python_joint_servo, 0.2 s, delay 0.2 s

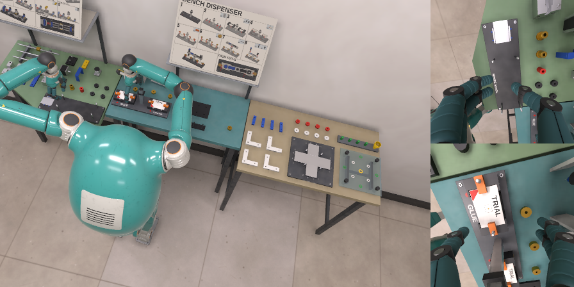R joints 118 22 -72 77 -90 94 -91, 486 105 864, 0 0 -100, 99 -15 0, 117, tips 0 -67 146, 12 67 147, -12 67 147. L joints 109 128 -71 133 -67 89 21, 314 406 948, 1 0 -100, 98 -18 1, 30, tips 0 24 146, 12 -23 146, -12 -23 146. Torso joints 372. Base. Camera -600 -367 2462, 49 -1 -87, 21 -97 13
right.servo_j([2.066, 0.377, -1.249, 1.342, -1.565, 1.633, -1.583])
right.gripper.move(0.117)
right.move_thumb(0.000, -0.067, 0.146)
right.move_index(0.012, 0.067, 0.147)
right.move_middle(-0.012, 0.067, 0.147)
left.servo_j([1.908, 2.241, -1.245, 2.320, -1.166, 1.549, 0.362])
left.gripper.move(0.030)
left.move_thumb(0.000, 0.024, 0.146)
left.move_index(0.012, -0.023, 0.146)
left.move_middle(-0.012, -0.023, 0.146)
torso.move(0.372)
base.move(0.000, 0.000, 0.000)

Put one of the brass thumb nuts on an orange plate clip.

right.servo_j([2.071, 0.365, -1.249, 1.299, -1.564, 1.634, -1.547])
right.gripper.move(0.104)
right.move_thumb(0.000, -0.062, 0.146)
right.move_index(0.012, 0.060, 0.147)
right.move_middle(-0.012, 0.060, 0.147)
